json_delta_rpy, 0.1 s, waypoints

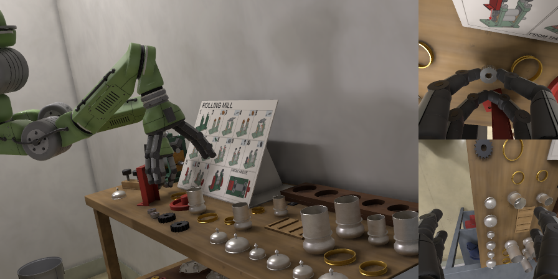R 380 -500 183, 14 -15 -98, 99 1 14, 126, tips 18 -74 147, 18 74 147, -18 74 147, -18 -74 147. L 514 -47 40, -10 -1 -99, 14 -99 0, 16, tips 19 16 145, 18 -16 145, -18 -4 146, -18 5 145. Base. Camera -134 -1593 430, 47 87 -16, 85 -50 -17

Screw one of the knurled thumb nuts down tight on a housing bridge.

{"right": {"position": {"x": -0.1, "y": -0.2, "z": 0.0}, "rotation": {"roll": -0.2, "pitch": 0.1, "yaw": 0.0}, "index": {"index_x": 0.0, "index_y": -0.1, "index_z": 0.0}, "middle": {"middle_x": 0.0, "middle_y": -0.1, "middle_z": 0.0}, "ring": {"ring_x": 0.0, "ring_y": 0.1, "ring_z": 0.0}}, "left": {"position": {"x": -0.1, "y": 0.0, "z": 18.3}, "rotation": {"roll": -0.1, "pitch": 0.1, "yaw": 0.1}, "grip": 0.01, "thumb": {"thumb_x": -0.2, "thumb_y": -31.7, "thumb_z": -18.9}, "index": {"index_x": 0.0, "index_y": 44.6, "index_z": -32.1}, "middle": {"middle_x": 0.0, "middle_y": 44.6, "middle_z": -39.4}, "ring": {"ring_x": 0.0, "ring_y": -42.7, "ring_z": -36.7}}, "base": {"forward": 0.0, "left": -0.2, "turn_left": 0.0}}
